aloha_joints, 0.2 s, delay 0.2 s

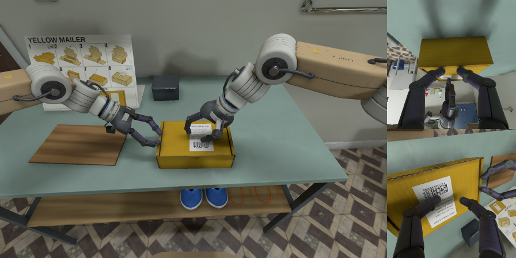R joints 93 15 -90 82 -60 5 81, 464 -9 105, 12 49 -87, 17 85 50, 37, tips 0 -30 147, 0 24 146. L joints 90 37 -100 84 -42 27 -33, 469 116 89, 3 -71 -70, 100 3 2, 22, tips 0 18 146, 0 -20 146. Torso joints 451. Base. Head 0 47. Camera 104 1 519, 68 0 -73, 0 -100 0
[1.571, 0.653, -1.740, 1.461, -0.728, 0.480, -0.579, 0.17, 0.000, 0.018, 0.146, 0.000, -0.020, 0.146, 1.628, 0.260, -1.579, 1.436, -1.048, 0.094, 1.412, 0.30, 0.000, -0.030, 0.147, 0.000, 0.024, 0.146, 0.451, 0.000, 0.000, 0.000, -0.001, 0.822]

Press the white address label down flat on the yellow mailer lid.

[1.563, 0.639, -1.750, 1.439, -0.734, 0.486, -0.582, 0.21, 0.000, 0.026, 0.148, 0.000, -0.018, 0.146, 1.600, 0.313, -1.549, 1.605, -1.067, 0.027, 1.507, 0.38, 0.000, -0.040, 0.149, 0.000, 0.023, 0.146, 0.450, 0.000, 0.000, 0.000, 0.001, 0.821]
